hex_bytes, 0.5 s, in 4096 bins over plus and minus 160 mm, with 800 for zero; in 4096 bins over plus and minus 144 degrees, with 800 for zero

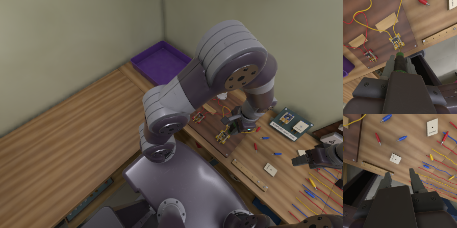R 517 575 94, 1 100 0, 99 -1 -17, 52. L 275 582 244, 0 100 0, 11 0 -99, 30. Base. Camera 747, 0 88 48, 100 0 0

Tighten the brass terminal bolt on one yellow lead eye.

80080080080080080073A80E8277FF801806488C7C800800800
